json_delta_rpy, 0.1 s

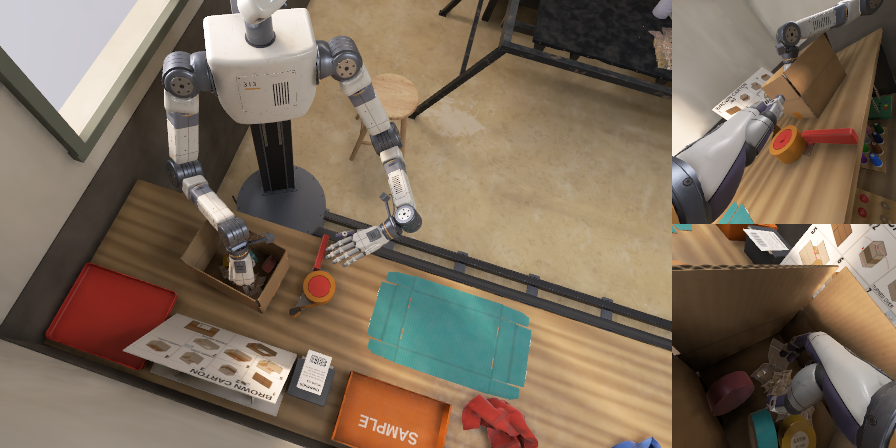R 542 -138 863, -9 10 -99, 99 -12 -11, 64, tips 15 7 124, 24 86 125, 6 86 125, -10 40 66, -21 39 59. L 522 191 919, 10 -41 -90, -21 88 -43, 30, tips 56 -104 74, 27 -144 97, 5 -153 102, -18 -145 97, -40 -123 85. Base. Camera 940 -23 2241, -36 13 -92, 19 98 6

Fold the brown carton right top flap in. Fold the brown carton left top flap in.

{"right": {"position": {"x": -0.2, "y": 0.2, "z": 4.1}, "rotation": {"roll": -0.2, "pitch": -0.4, "yaw": 0.0}}}
